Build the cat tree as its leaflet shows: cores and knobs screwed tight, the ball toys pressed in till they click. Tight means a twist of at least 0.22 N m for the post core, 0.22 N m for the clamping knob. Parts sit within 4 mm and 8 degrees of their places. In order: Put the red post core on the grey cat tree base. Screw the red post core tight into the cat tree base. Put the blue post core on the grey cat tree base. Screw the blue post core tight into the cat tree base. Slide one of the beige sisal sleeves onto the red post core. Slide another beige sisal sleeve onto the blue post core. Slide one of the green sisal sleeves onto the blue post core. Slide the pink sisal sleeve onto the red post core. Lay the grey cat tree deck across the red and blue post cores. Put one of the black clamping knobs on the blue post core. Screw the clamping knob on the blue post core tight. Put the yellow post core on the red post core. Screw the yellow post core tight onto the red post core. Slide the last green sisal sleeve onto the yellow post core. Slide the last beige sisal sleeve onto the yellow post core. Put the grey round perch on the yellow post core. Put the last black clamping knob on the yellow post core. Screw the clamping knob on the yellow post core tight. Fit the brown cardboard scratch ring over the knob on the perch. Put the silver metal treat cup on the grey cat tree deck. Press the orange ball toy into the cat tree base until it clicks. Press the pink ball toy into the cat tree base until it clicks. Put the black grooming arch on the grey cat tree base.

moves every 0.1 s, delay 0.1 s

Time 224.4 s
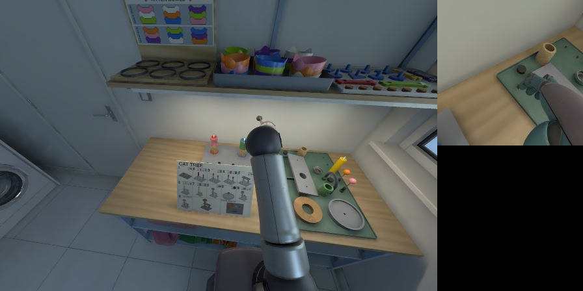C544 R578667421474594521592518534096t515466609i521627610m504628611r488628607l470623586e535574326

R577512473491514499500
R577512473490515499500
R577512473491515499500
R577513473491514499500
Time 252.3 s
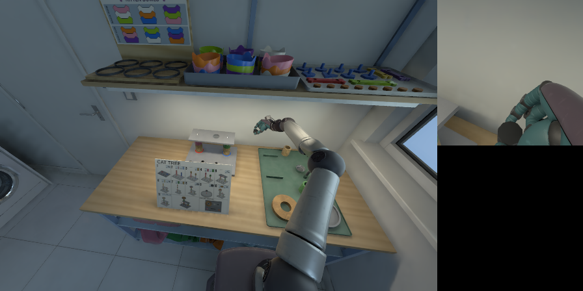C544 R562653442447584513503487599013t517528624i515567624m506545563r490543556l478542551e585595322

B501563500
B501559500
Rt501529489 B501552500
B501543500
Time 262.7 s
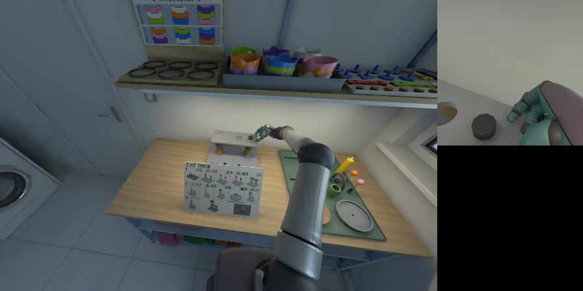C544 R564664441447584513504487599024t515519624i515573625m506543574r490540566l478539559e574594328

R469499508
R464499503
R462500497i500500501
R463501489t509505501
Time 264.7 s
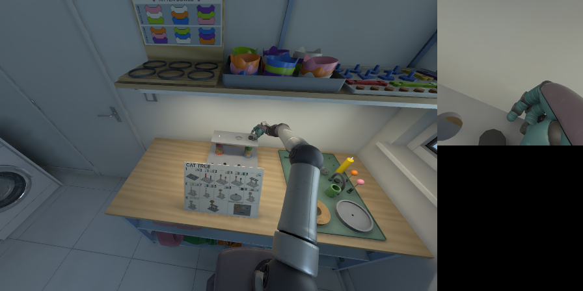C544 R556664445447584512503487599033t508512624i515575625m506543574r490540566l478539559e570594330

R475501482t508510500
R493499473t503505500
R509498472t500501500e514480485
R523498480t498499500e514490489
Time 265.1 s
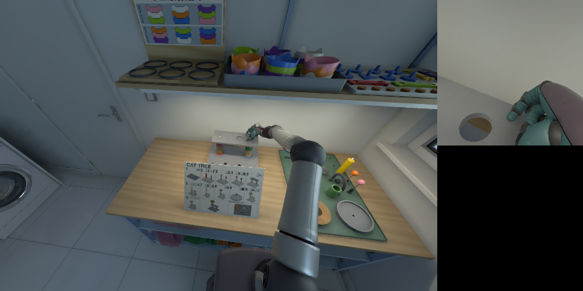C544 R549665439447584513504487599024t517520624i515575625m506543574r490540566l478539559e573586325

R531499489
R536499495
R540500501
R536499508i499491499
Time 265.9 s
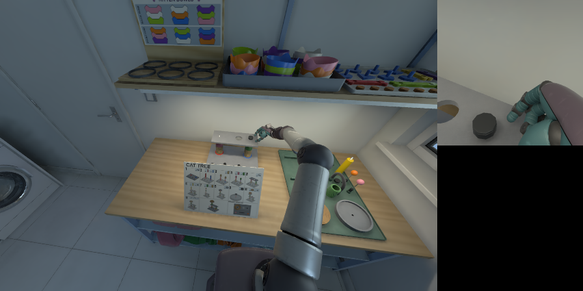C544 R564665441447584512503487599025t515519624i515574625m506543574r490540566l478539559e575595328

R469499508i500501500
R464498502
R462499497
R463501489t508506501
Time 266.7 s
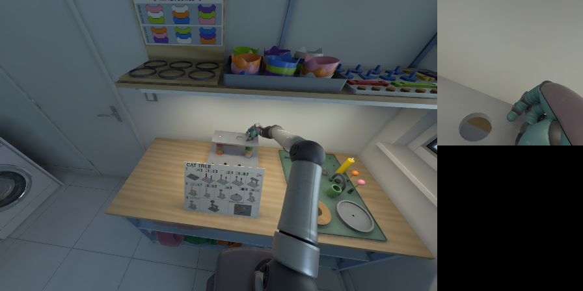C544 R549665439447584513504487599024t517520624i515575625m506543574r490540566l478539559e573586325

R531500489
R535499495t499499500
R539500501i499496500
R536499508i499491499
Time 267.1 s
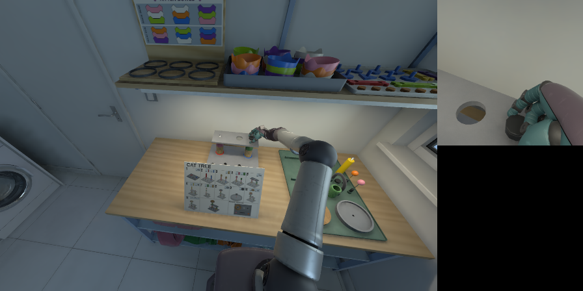C544 R557665436447584512503487599030t515519624i516584626m506543574r490540566l478539559e578587323

R525500512i499489499
R513499512i500497500
R504500507i500500501
Ri500501500
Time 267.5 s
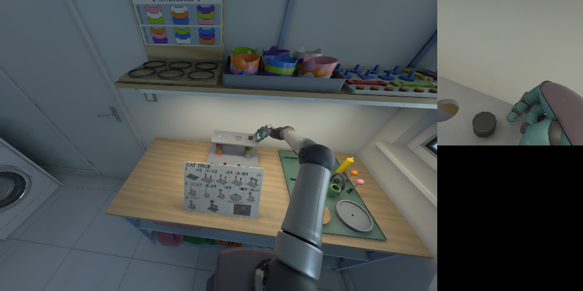C544 R564665439447584512503487599025t515519624i515573625m506543574r490540566l478539559e577592326

hold
hold
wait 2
R495499508
R489500515501500500500
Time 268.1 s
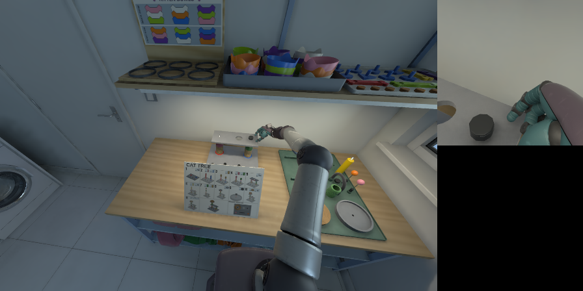C544 R565665440447584513503487599025t515519624i515574625m506543574r490540566l478539559e577593326

R478500516
R470500510
R464499504
R461499499
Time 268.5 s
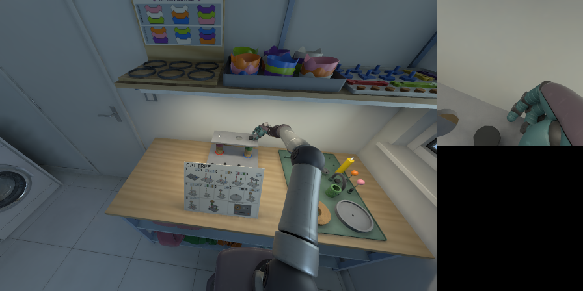C544 R559665445447584513503487599027t510517624i515574625m506543574r490540566l478539559e573595329

R462501492t507504500
R468502485t509510500
R487500477t505509500
R503499471t501502500
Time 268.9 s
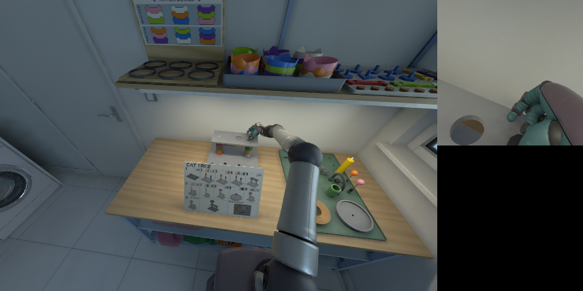C544 R549665442447584513503487599025t516519624i515574625m506543574r490540566l478539559e572589327

R518498476t499499500e514486487
R527499485t498498500e513497493
R534499493
R539500498
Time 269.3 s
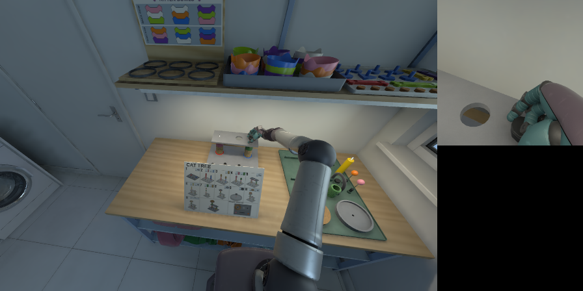C544 R553665436446583513503486599027t515519624i516578626m506543574r490540566l478539559e576586324

R539499506
R530499513500500500500i499489499
R512499522
R496500526i500499500
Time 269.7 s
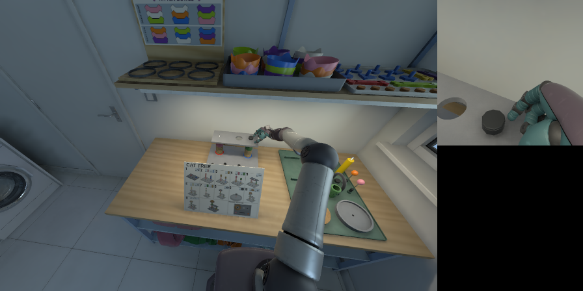C544 R563665439447584513503486599025t515519624i515574625m506543574r490540566l478539559e577592326

R481500520
R471499511
R465499504
R462500499
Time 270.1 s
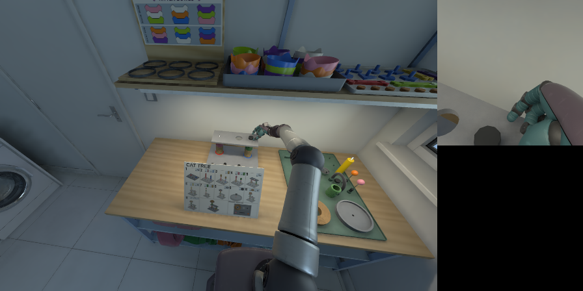C544 R559665445447584513503487599027t511517624i515574625m506543574r490540566l478539559e572595329

R462502492t507503501
R467503484t511509501
R485501478t508510500
R502499473t504505500
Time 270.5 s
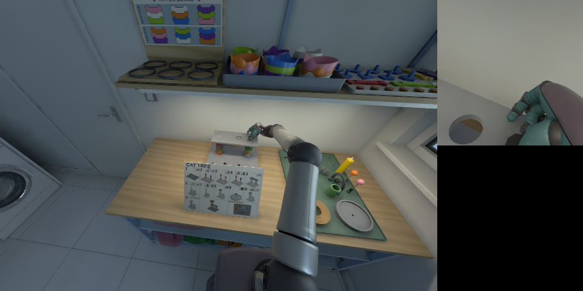C544 R549665442447584513503487599025t516519625i515574625m506543574r490540566l478539559e571589327

R518498478t500501500
R528498486t497498500
R534499493
R538500498i500499500
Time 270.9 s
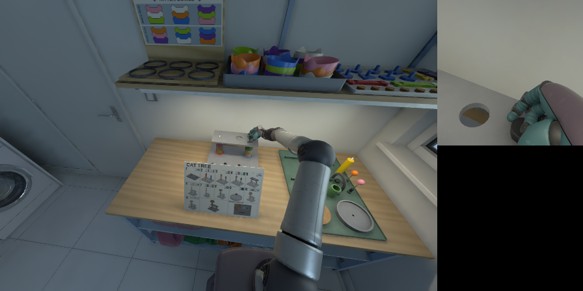C544 R553665436446583513503486599026t517520624i516577626m506543574r490540566l478539559e576587324

R538500505t499499500
R529499512i499490499
R512498519i500495500
R496500522i500499500
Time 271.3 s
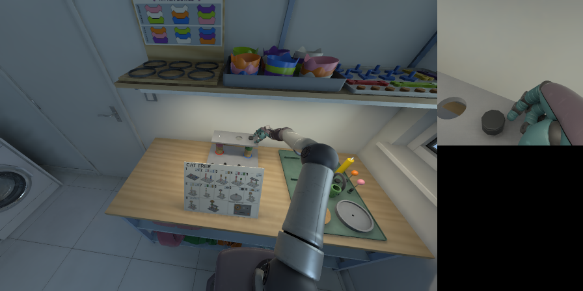C544 R563665439447584513503486599025t515519624i515574625m506543574r490540566l478539559e577592326

R482500517i500501500
R472499510
R466499504
R462500500
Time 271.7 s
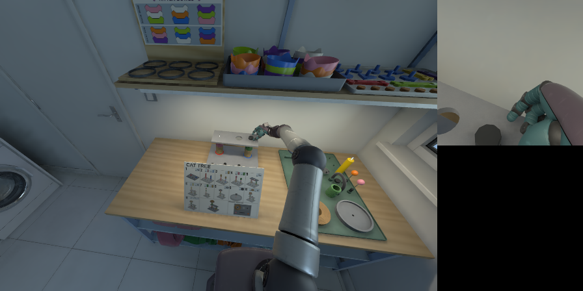C544 R559665444447584513503487599027t511517624i515575625m506543574r490540566l478539559e573594329

R462502494t506503500
R468502486t507508500
R486501479t504507500
R503499474
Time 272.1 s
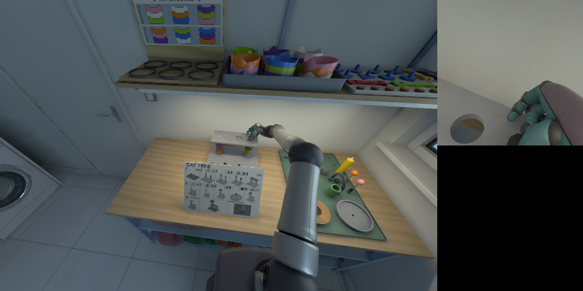C544 R549665442447584513503487599025t516519624i515575625m506543574r490540566l478539559e572589327

R518498479t500501500
R528498487t498499500
R534499493t498498500
R537500498
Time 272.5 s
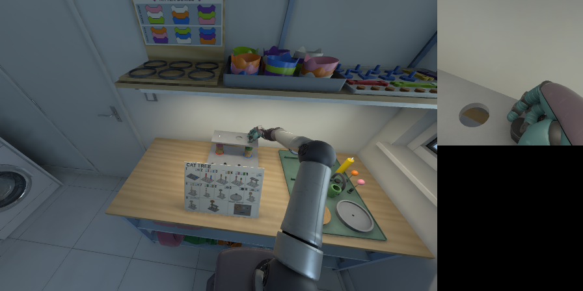C544 R553665437447584513503486599026t516520624i516578626m506543574r490540566l478539559e577587324

R537500505i499494500
R529499512i500490499
R512499519
R496500522i500499500
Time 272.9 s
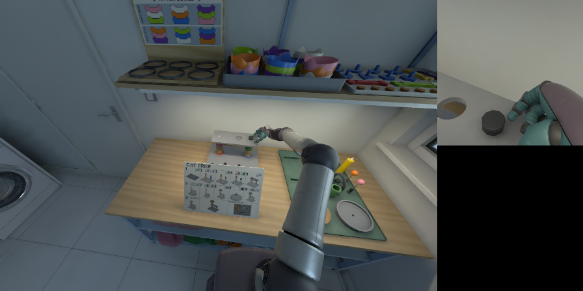C544 R563665439447584513503486599025t515519624i515574625m506543574r490540566l478539559e578592326

R482500517
R472499510i500501500
R466499504
R462500500e482490504
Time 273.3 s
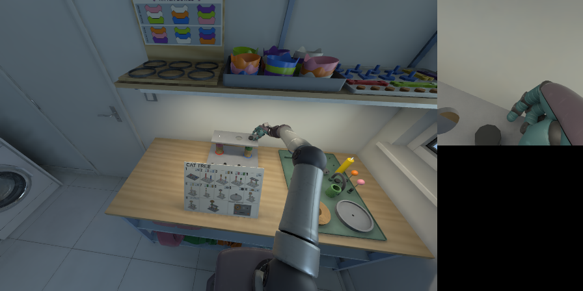C544 R559665444447584513503487599027t512518624i515574625m506543574r490540566l478539559e573595329

R462502493t506503500
R468503486t508508500
R486501479t505507500
R503499474t502504500
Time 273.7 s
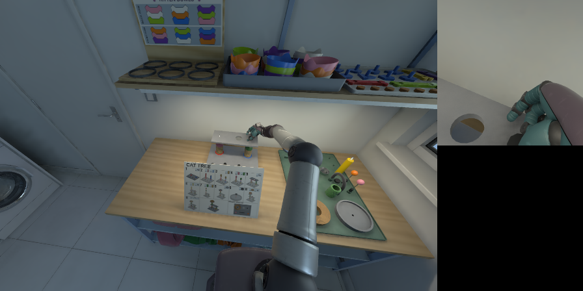C544 R549666442447584513503487599025t516519624i515575625m506543574r490540566l478539559e571589327

R518498479t500501500
R528498487t498498500
R534499494
R538500498t498498500
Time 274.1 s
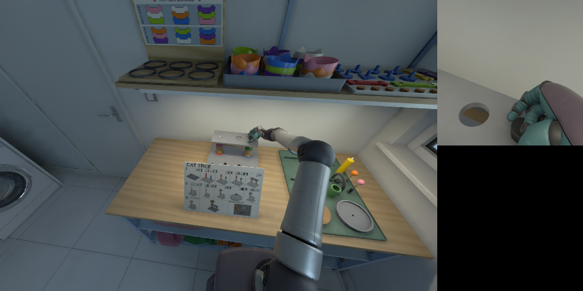C544 R553665436446583513503486599026t516520624i516577625m506543574r490540566l478539559e576587324

R538499505
R529499512i499490500
R512499519
R496500522i500499500
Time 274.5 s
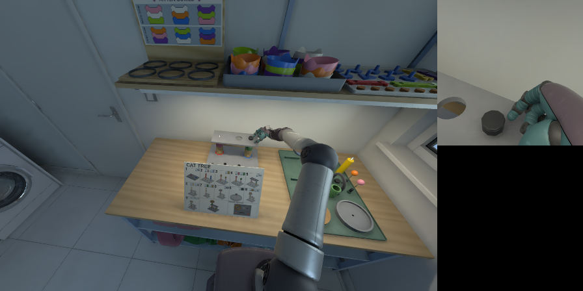C544 R563665439447584513503486599025t515519624i515574625m506543574r490540566l478539559e577592326

R482500517i500501500
R472499510
R465499504
R462500500
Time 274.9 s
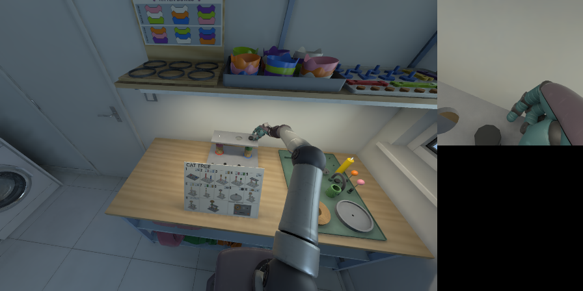C544 R559665444447584513503487599027t511518624i515574625m506543574r490540566l478539559e573595329

R462502493t507502501
R468503486t509507501
R485501479t505508501
R502499474t502504500
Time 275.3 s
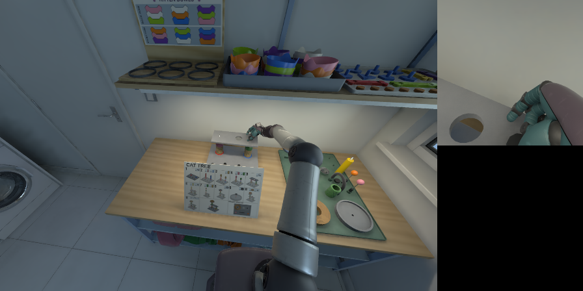C544 R549665442447584513503487599025t517519625i515575626m506543574r490540566l478539559e572589327

R517499479t500501500
R528499487t498499500
R535500494t498498500
R538499498t498498500
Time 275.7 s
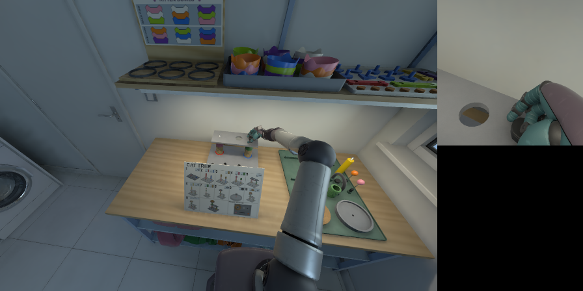C544 R553665437447584513503486599025t517521625i516578626m506543574r490540566l478539559e577587324

R537499505i499494499
R530499510t498498500i499490499
R517499512
Ri500499500
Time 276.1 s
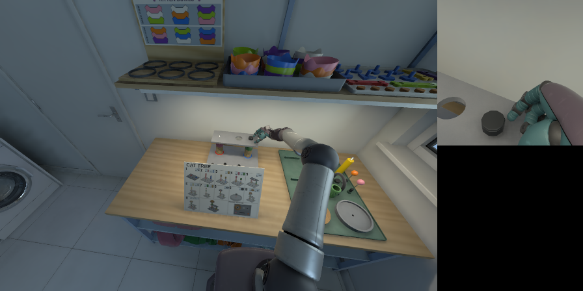C544 R563665438447584513503487599025t515519625i515574625m506543574r490540566l478539559e578592325

R502500503i500501500
hold
Rt499501499
hold
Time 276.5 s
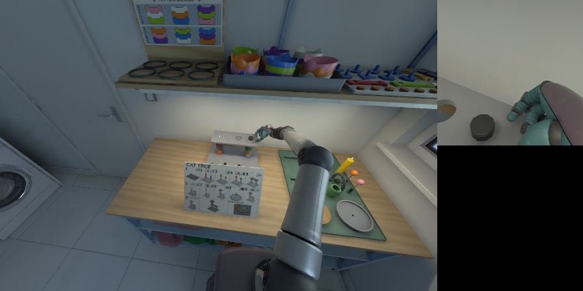C544 R565665440447584513503487599026t516518624i515575625m506543574r490540566l478539559e578593326

R499500501t499501499
R495499507t499501500
R489499513
R480499513
R471500508
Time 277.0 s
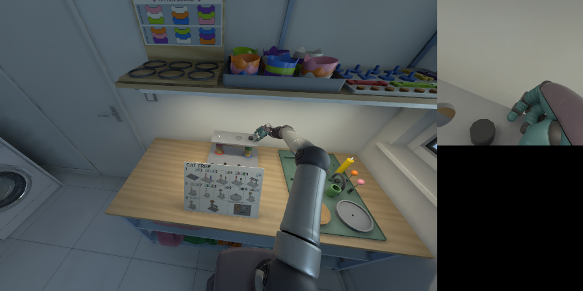C544 R562665443447584513503487599025t515519624i515575625m506543574r490540566l478539559e575596328

R465500503
R461500499
R461502493t506502501
R466504486t511505501
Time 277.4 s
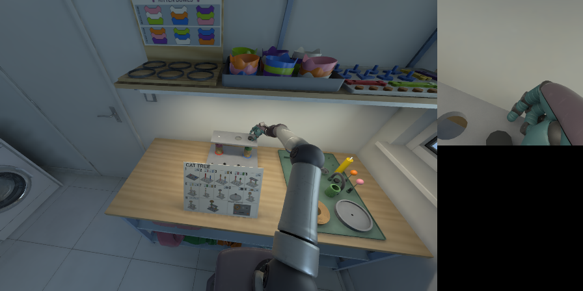C544 R552665444447584512503487599031t510513624i515575625m506543574r490540566l478539559e571593329

R482503480t509508501
R502500475
R518499479e514488488
R529498487
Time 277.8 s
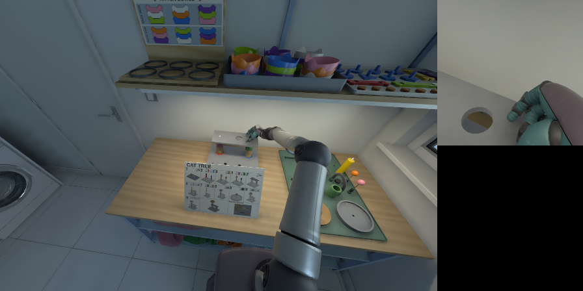C544 R550665437447584513503487599023t518521625i515575625m506543574r490540566l478539559e575587325

R534499493t497498499
R538499498
R537499505t497498500i499494500
R529499512i500490499
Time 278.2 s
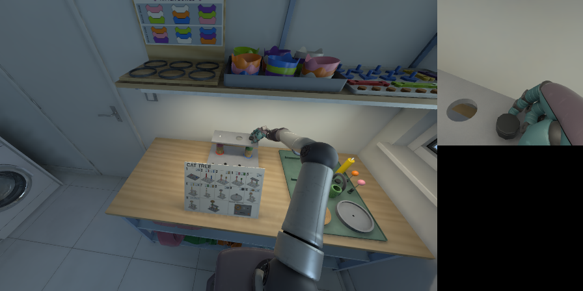C544 R561665436447584513503487599027t516520624i515578626m506543574r490540566l478539559e578589324

R512499519
R496500522i500499500
R482500517
R471500510
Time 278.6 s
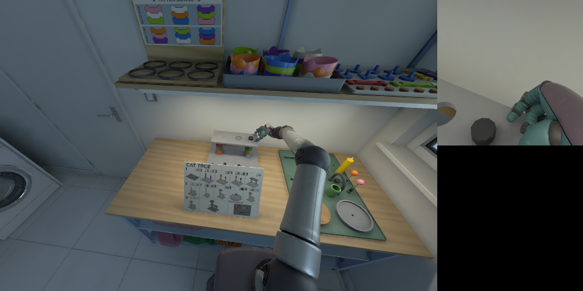C544 R562665443447584513503487599026t516518625i515574625m506543574r490540566l478539559e575595328

R465500504
R462501500
R462503494
R466504486t509506500
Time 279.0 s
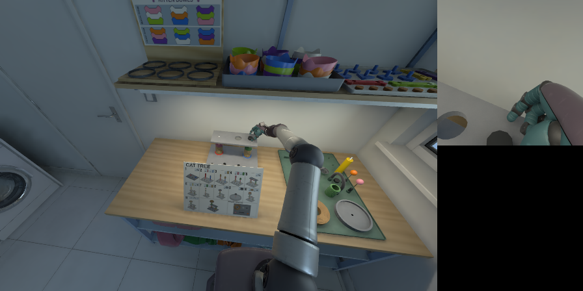C544 R552665444447584512503487599031t511513624i515575625m506543574r490540566l478539559e571593330

R483503479t507508500
R501501474t503504500
R517499479t501501500
R528498487
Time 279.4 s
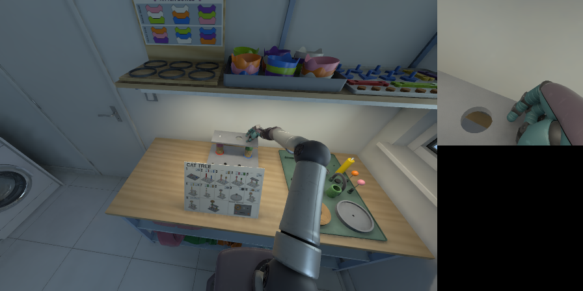C544 R550666438447584513503487599023t518522624i515575625m506543574r490540566l478539559e573588326

R535499494t498498500
R538500498i500499500
R537500504t498498500i499495499
R529499510t498498500i499491499
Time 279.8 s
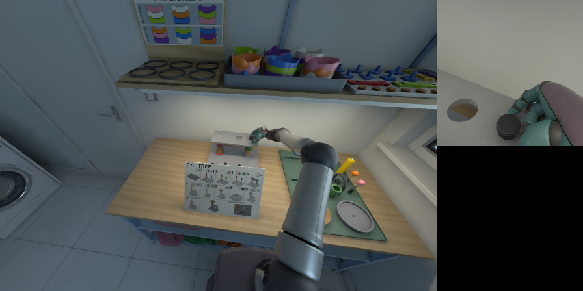C544 R561666437447584513503487599026t517521624i515578626m506543574r490540566l478539559e579589324

R506499512t497498500i500494499
R486500509i500499500
R477500504t498499500
R477500501
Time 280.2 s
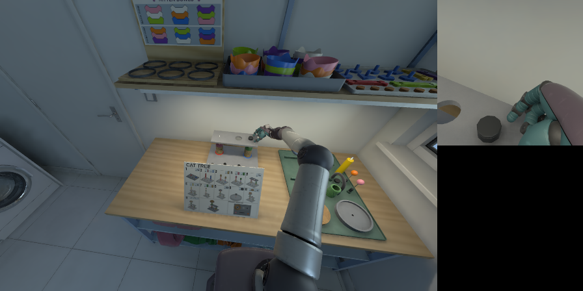C544 R560665440447584513503487599025t515519624i515574625m506543574r490540566l478539559e577592326

R484500500
hold
R496500499
Rt500500501
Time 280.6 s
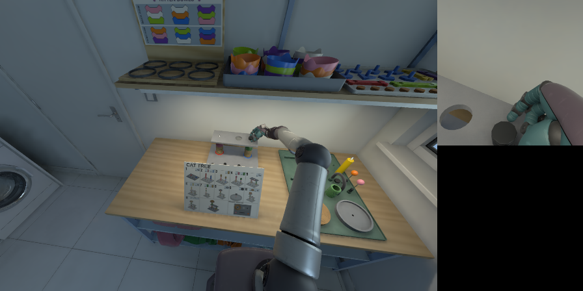C544 R557665440447584513503487599025t515519624i515574625m506543574r490540566l478539559e575591327

Rt501505499i501495499m500500499r500500499
Rt501512498i501488498m500500497r500500497l501501498
Rt502522495i503478495m500500497
Rt503529490i504471490m500500497r500500497l501500497
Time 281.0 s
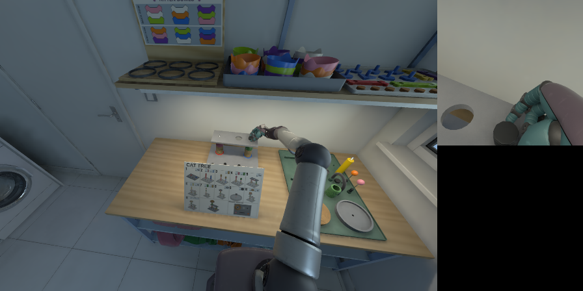C544 R556666440447584513503487599016t516525623i516568624m506543571r490540564l479540558e575591326

Rt502524492i503476492m500500497r500500497l500500498
Rt502527491i503474490m500500497l500500498
Rt502528490i504472489m500500497r500500497l500500498
Ri504472489m500500497l501501498
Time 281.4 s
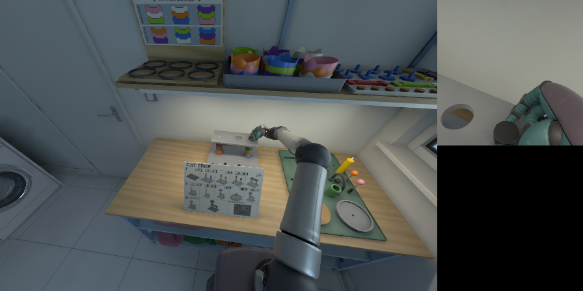C544 R556666440447584513503487599015t516526623i519568625m506543568r490540561l479540555e575591326

Rm500500497r500501497l501501498
hold
Rm500501498r500501497l500500498
hold
hold
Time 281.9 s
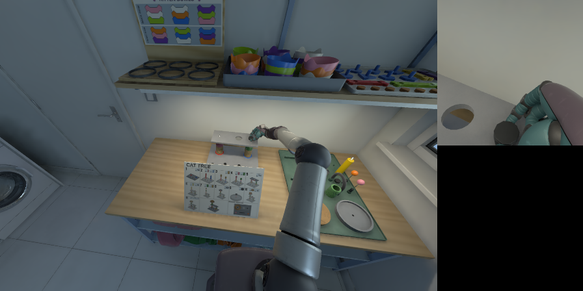C544 R556666440447584513503487599015t515526623i515568624m506544564r490541557l479541552e575591326

Rm500501499r499501499l500501499
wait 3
R499498499501507500500
R499498498501515500500
R498498497500521500500
